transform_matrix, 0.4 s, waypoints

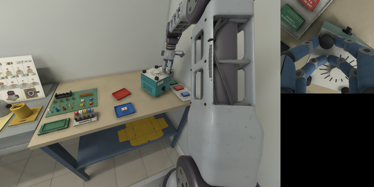R 893 -237 170, -1 0 -100, -73 68 0, 25, tips 19 -21 147, 18 20 147, -18 7 143, -18 -7 143. Base. Head -19 39. Camera 321 162 503, 74 -26 -63, -33 -94 0
matrix: -0.683 -0.731 -0.005 0.893 -0.731 0.683 -0.002 -0.237 0.005 0.002 -1.000 0.170; gripper: 0.025; thumb: 0.019 -0.021 0.147; index: 0.018 0.020 0.147; middle: -0.018 0.007 0.143; ring: -0.018 -0.007 0.143
base: 0.000 0.000 0.000
head: -0.334 0.677

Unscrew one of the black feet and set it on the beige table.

matrix: -1.000 -0.001 -0.006 0.899 -0.001 1.000 0.002 -0.251 0.006 0.002 -1.000 0.170; gripper: 0.032; thumb: 0.019 -0.026 0.147; index: 0.018 0.025 0.147; middle: -0.018 0.012 0.143; ring: -0.018 -0.013 0.143
